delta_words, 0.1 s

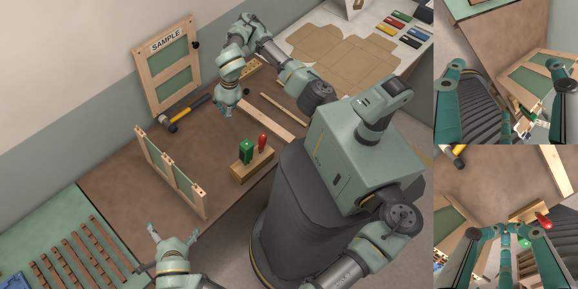R 7 932 732, -6 100 0, 92 5 -40, 4, tips 0 -10 146, 9 5 146, -9 5 146. L -168 994 284, -18 81 56, -74 -49 46, 142, tips 0 82 147, 72 -42 146, -72 -42 146. Base. Camera 1233, -3 84 54, 100 3 0

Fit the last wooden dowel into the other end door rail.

R left 15 up 1 near 85 tipnear 1 ccw 10 close 4t500504498i495497498m504497497 L right 0t500500500i500500500m500500500 B500500500
